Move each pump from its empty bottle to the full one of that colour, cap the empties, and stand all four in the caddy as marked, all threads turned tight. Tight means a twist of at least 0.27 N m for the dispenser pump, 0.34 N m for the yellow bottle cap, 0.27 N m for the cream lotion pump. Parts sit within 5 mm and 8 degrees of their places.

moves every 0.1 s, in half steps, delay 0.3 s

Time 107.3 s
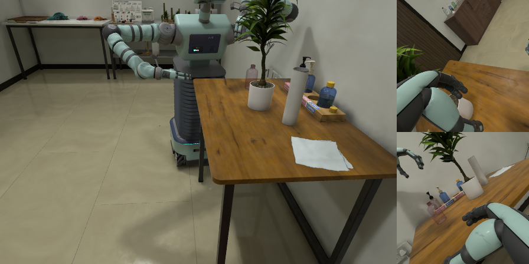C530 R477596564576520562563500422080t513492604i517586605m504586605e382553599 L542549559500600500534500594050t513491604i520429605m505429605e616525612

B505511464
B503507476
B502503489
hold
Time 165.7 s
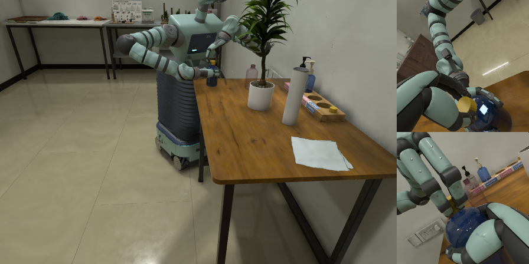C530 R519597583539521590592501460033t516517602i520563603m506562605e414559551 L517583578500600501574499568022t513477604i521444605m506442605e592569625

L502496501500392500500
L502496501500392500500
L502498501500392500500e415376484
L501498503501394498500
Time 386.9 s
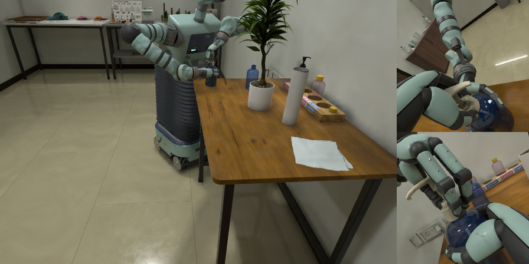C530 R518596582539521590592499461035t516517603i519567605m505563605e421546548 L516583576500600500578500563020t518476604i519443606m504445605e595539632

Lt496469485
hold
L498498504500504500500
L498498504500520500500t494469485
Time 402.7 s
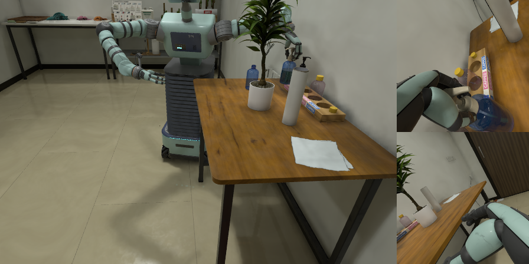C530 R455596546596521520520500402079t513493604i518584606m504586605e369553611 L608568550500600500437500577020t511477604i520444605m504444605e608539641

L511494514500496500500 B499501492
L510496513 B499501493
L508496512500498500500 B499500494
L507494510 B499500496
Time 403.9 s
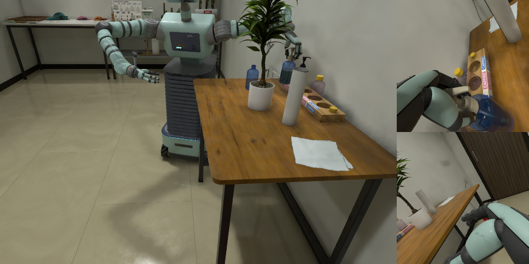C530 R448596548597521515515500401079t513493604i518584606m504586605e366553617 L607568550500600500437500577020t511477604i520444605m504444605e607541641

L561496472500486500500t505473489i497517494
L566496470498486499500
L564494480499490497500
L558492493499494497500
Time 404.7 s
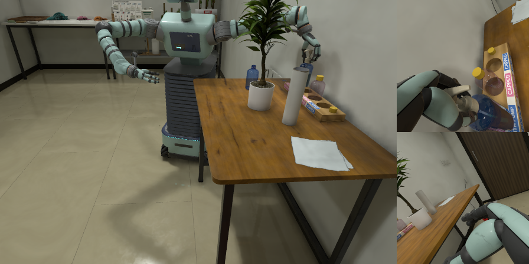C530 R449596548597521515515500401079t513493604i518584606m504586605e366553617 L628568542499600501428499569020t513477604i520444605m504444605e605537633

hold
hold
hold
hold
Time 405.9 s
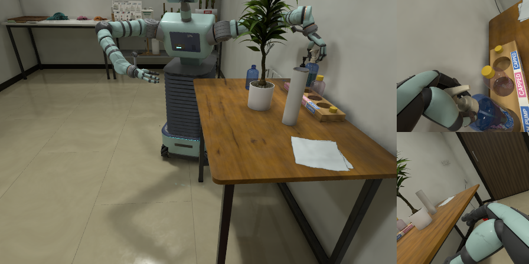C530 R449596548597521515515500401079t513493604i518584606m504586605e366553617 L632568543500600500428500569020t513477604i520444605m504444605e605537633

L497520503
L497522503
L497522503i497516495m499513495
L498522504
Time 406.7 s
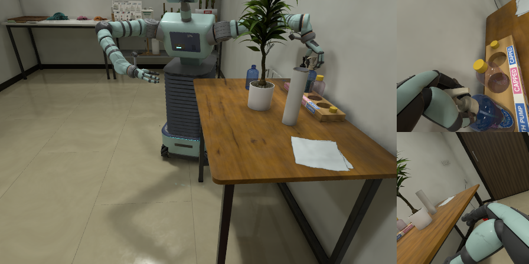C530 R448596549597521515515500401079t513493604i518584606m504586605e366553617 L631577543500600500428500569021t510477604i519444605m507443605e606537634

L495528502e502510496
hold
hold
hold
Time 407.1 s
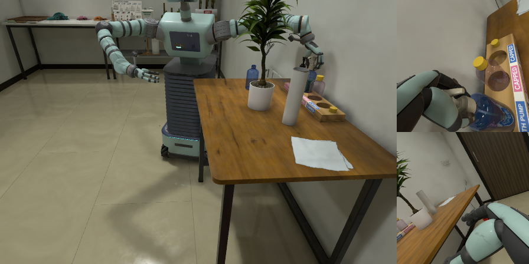C530 R448596549597521515515500401079t513493604i518584606m504586605e366553617 L631578544501600499428501569020t509475603i519444605m505442605e606538634

L496506500
L497488501
L499476502
L498462504
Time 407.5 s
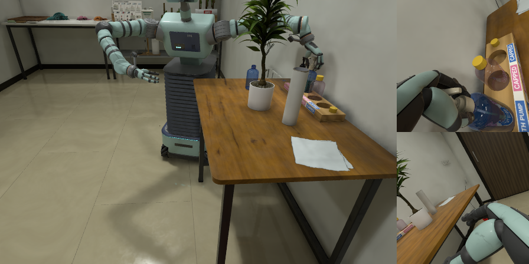C530 R448596549597521515515500401079t513493604i518584606m504586605e366553617 L631578544501600500428501569020t509475603i520443605m504442605e606538634

L499450508
L499454508
L498472504
hold
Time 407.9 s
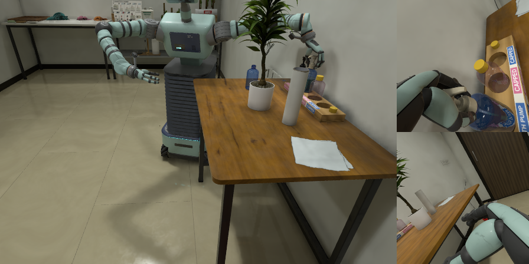C530 R449596548597521515515500401079t513493604i518584606m504586605e365553618 L631573543500600500428500569020t511476604i520443606m504443605e606538634

hold
Lt503474489m500514494
hold
hold
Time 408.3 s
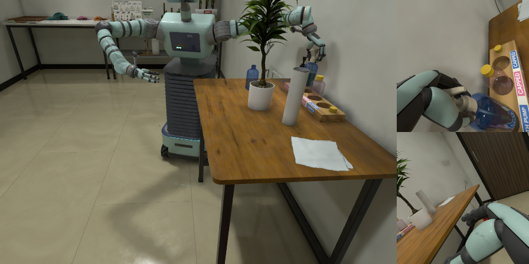C530 R448596548597521515515500401079t513493604i518584606m504586605e366553617 L631569543500600500428500569020t511476604i520443606m504443605e606537634

hold
hold
hold
L498506504
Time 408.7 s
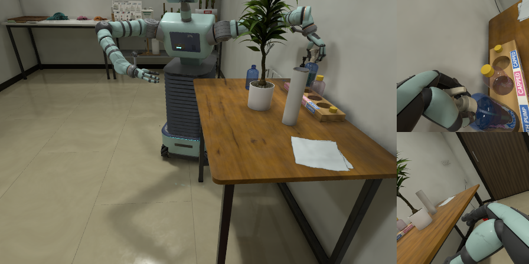C530 R448596548597521515515500401079t513493604i518584606m504586605e366553617 L631569544500600500428500569020t511476604i520443605m504443605e606537634

L501516503
L503520503
L501522503t502474489
L499522502
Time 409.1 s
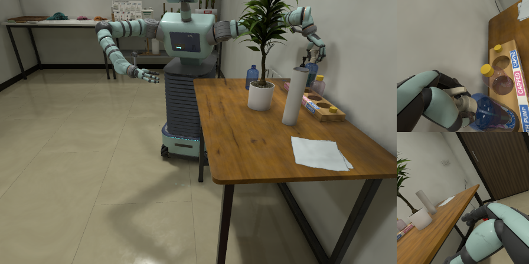C530 R449596548597521515515500401079t513493604i518584606m504586605e366553617 L631570544500600500428500569020t511476604i520443605m504443605e606538634

L498522504
L497518503
L497516501
L495510502
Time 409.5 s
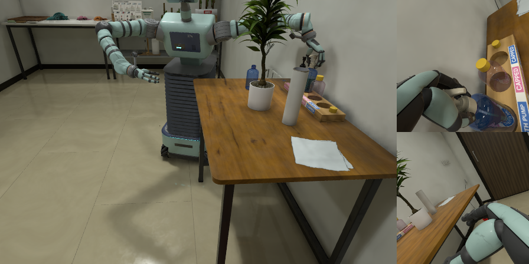C530 R449596548597521515515500401079t513493604i518584606m504586605e366553617 L632576544500600500428500569020t509476603i520444605m504443605e606538635

L493504501
L491502500
L491502500
Lt506474489i498514495
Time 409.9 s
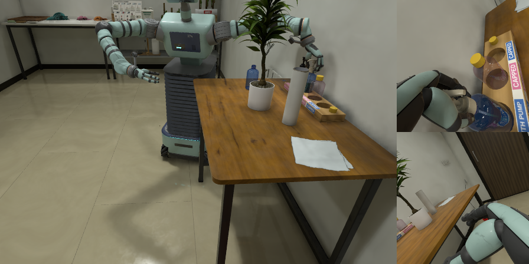C530 R449596548597521515515500401079t513493604i518584606m504586605e366553617 L632581543500600500428500569020t508476603i520444605m504443605e606538635

hold
hold
L497496503500502500500t503486496i499507498m500508497
L497496503500504500500t499500500i500499500m500500501
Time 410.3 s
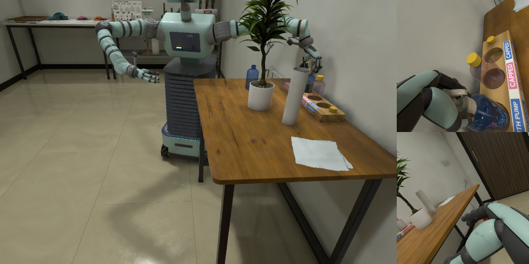C530 R448596548597521515515500401079t513493604i518584606m504586605e366553617 L631582543500600500428500569020t508476603i520444605m504443605e606538635

L499496502500506500500t500501500m500499500
L499496502500512500500t500501500i500498500m500498500
L498496504500534500500t500501500i500498500m500498500e504512506
L498492504500552500500t499501500i500497500m500497500
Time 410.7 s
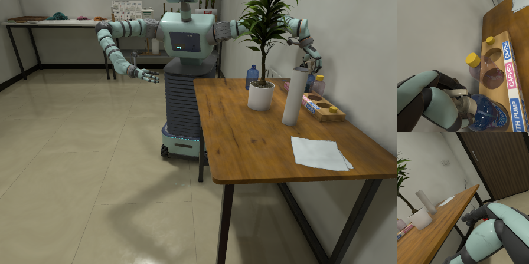C530 R448596548597521515515500401079t513493604i518584606m504586605e366553617 L630582543500600500429500571023t508478604i520443605m504442606e606538635

L501472503499536502500t501509500i500493500m500492500
L499452502t503514500i500489500m500488500
L497442503498502499500t504511501m501492500
L497442503
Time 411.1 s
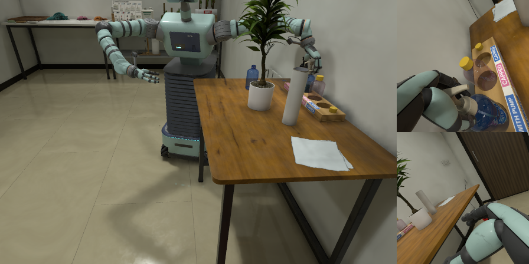C530 R449596548597521515515500401079t513493604i518584606m504586605e366553617 L631581543500600501451499587028t508480604i520440606m504439606e607540637

L499450502500500500500
L499458502t501500500
L499466502
L498474504
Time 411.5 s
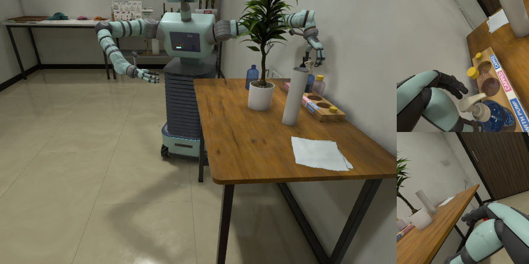C530 R448596548597521515515500401079t513493604i518584606m504586605e366553617 L630568543500600500453500588050t512492605i520430606m505430606e606539636

L497484503
hold
hold
hold
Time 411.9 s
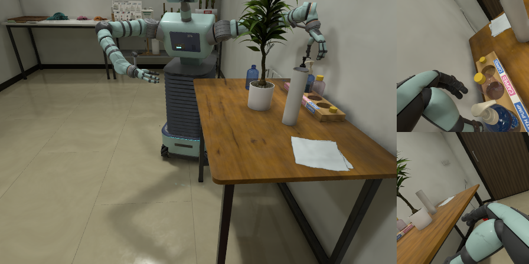C530 R449596548597521515515500401079t513493604i518584606m504586605e366553617 L631564543500600500453500588050t512492605i520430606m505430606e606538635

B499504497
B498514487
B496527473
B494540461
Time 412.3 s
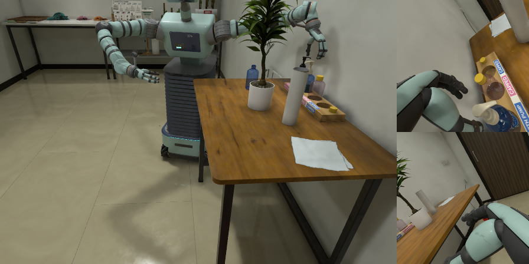C530 R448596549597521514515500401079t513493604i518584606m504586605e366553618 L630563543500600500453500588050t512492605i520430606m505430606e606538634

B493550453
B492555448
B492556448
B493552451
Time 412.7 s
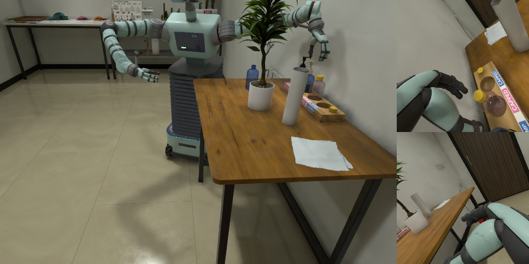C530 R449596552598521503503500400079t513493604i518584606m504586605e375553630 L629563526500600500463500593050t512492605i520430606m505430606e615538620

B494544458
B496532469
B497518482
hold
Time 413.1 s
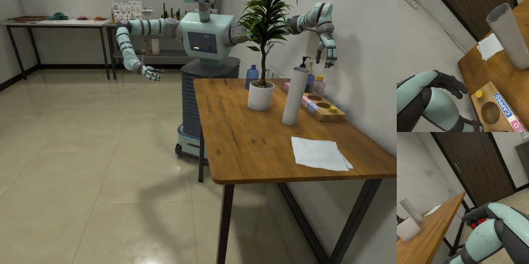C530 R451596557597521489489500401079t513493604i518584606m504586605e389553645 L626564504500600501477499597050t512492605i520430606m505430606e625538599

hold
hold
hold
hold
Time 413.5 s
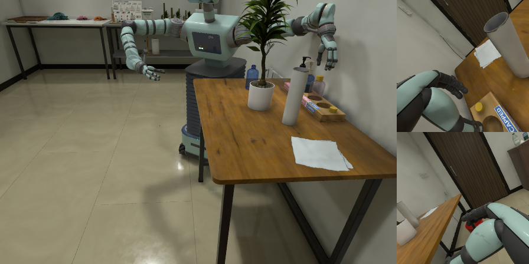C530 R451596558597521486485500401079t513493604i518584606m504586605e392553648 L623563500500600500481500598050t512492605i520430606m505430606e627538594

hold
hold
hold
hold
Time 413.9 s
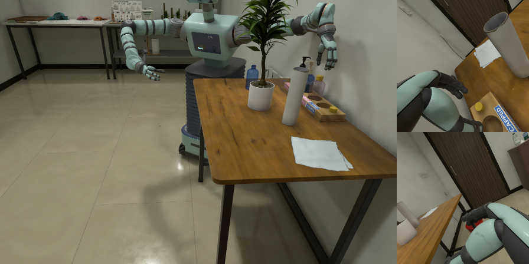C530 R451596558597521486485500401079t513493604i518584606m504586605e392553648 L624564500500600500480500598050t512492605i520430606m505430606e627538594

hold
L509518491500496500500
L519540478500492500500
L525558469500490500500
L529566465498490499500
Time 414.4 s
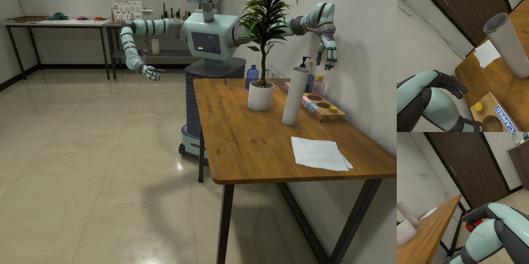C530 R451596558597521486485500401079t513493604i518584606m504586605e392553648 L624564499500600500480500598050t512492605i520430606m505430606e626538594

L529566465498488499500
L528562467498488499500
L525552469498490499500
L522544475498492499500
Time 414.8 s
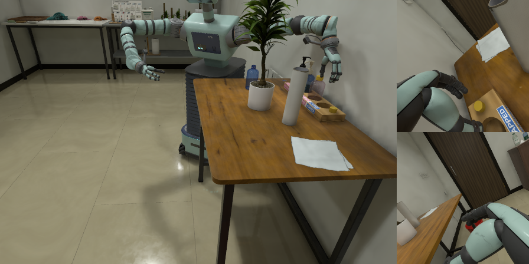C530 R451596558597521486485500401079t513493604i518584606m504586605e392553648 L630578492500600501473499596050t512492605i520430606m505429606e622536587

L517536481498494499500
L513526486496494498500
L507512494
hold
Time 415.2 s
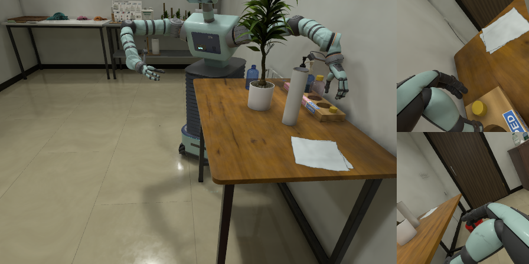C530 R451596558597521486485500401079t513493604i518584606m504586605e392553648 L635591484499600501466499594050t512492605i520430606m505429606e616537579

hold
L500510500500500500500
L503526497t500497500i500503500m500503500
L503530499t500495500i500504500m500505500
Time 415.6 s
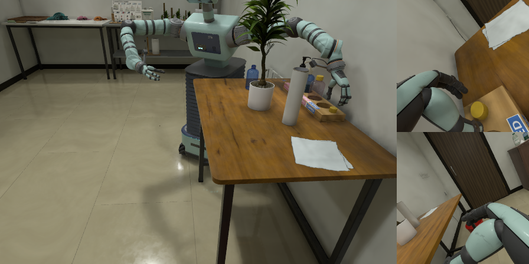C530 R451596558597521486485500401079t513493604i518584606m504586605e392553648 L636593483500600500464500593050t512492605i520430606m505429606e615538577

L499524502t500497500i500501500m500502500
L498516504t501490499i499505500m500505499
L498510504t500496500i500505500m500505500
L498504504t500493500i500510500m500510500
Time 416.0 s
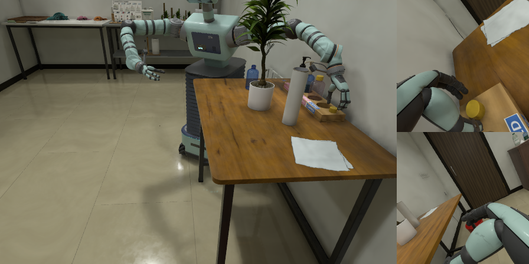C530 R451596558597521486485500401079t513493604i518584606m504586605e392553648 L637600482500600500464500593044t512489605i520433606m505433606e613540575

Lt500490500i500513500m500512500
Lt500489500i500509500m500511500
Lt500497500i500504500m500501500
Lt501493498i499504498m500503498
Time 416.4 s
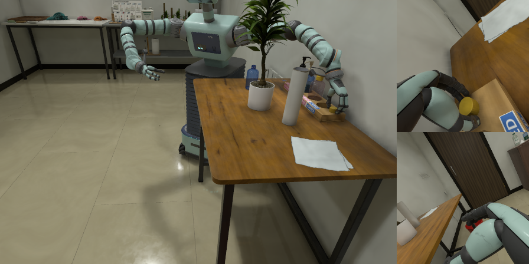C530 R451596558597521486485500401079t513493604i518584606m504586605e392553648 L637603482500600500464500593029t513482604i520440606m505441606e613541574

L498492504t502484495i499508497m500507496
L498472504t502478492i498511496m499511495
L498448505t502479493m499510496
L494430508500508500500t502478493i498512497m499511496
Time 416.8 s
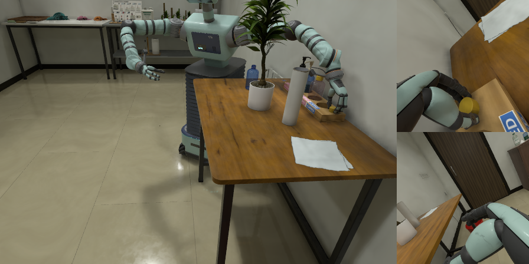C530 R451596558597521486485500401079t513493604i518584606m504586605e392553648 L637602482500600500464500593023t513480605i520445606m505444606e613541574

L490420513500516500500
L488416517500520500500i498512496m500511496
L487418520500524500500
L487426518500524500500
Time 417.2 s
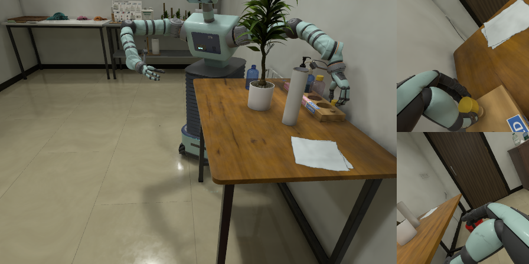C530 R451596558597521486485500401079t513493604i518584606m504586605e392553648 L636591483500600500468500595021t513478604i520445606m505445605e615537578

L486432516500522500500
L489440515500518500500
L490448513500516500500
L491456511500514500500
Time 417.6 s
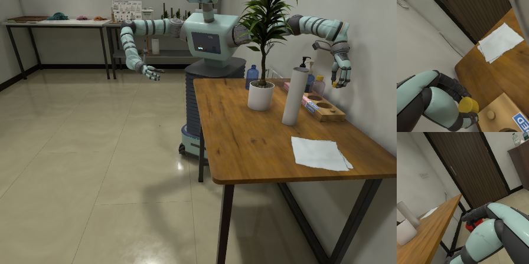C530 R451596558597521486485500401079t513493604i518584606m504586605e392553648 L634574486500600500485500599021t513479604i520445605m505445605e618535582

L493464510500510500500
L497478507
hold
hold
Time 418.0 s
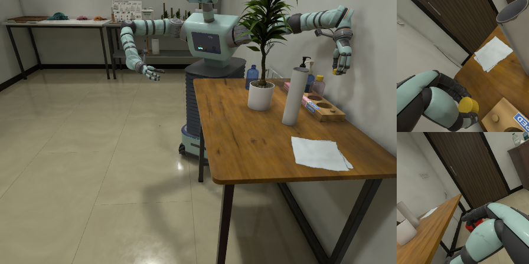C530 R451596558597521486485500401079t513493604i518584606m504586605e392553648 L632564488500600500497500600021t513479604i520446605m505445605e617534582

hold
B500497501
B499489505
B498478511
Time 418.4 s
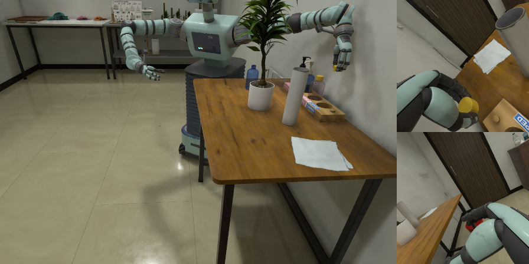C530 R451596558597521486485500401079t513493604i518584606m504586605e392553648 L632563488500600500498500600021t513479604i520446605m505445605e617533582

B498466516
B497456521
B497448525
B497442528
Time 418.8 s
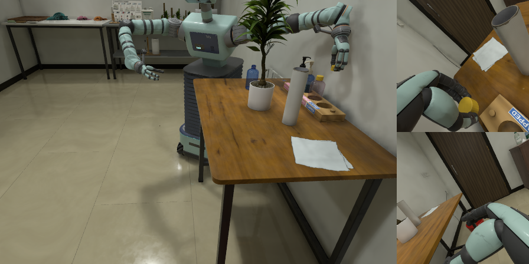C530 R448596560597521489489500401079t513493604i518584606m504586605e385553649 L631563496500600500495500600021t513479604i520446605m505445605e613533590

B497438529
B496437530
B496438530
B497441528
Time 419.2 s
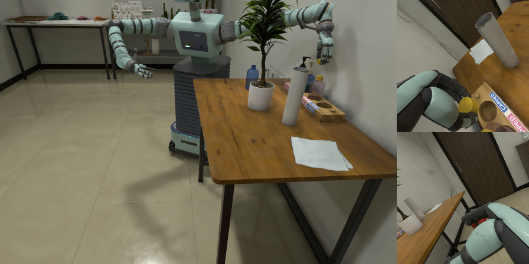C530 R437596567598521497497500400079t513493604i518584606m504586605e367553650 L624563519500600500486500599021t513479604i520446605m505445605e599533610

L499498502 B497447525
B497454522
B498464517
B498475512
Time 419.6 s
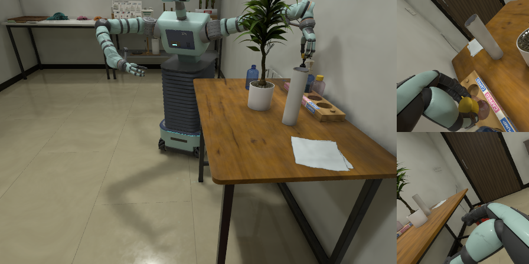C530 R425596573598521506506500400079t513493604i518584606m504586605e349553649 L616562541501600500478500597021t513479604i520446605m505445605e583533630

B499486506
hold
hold
hold
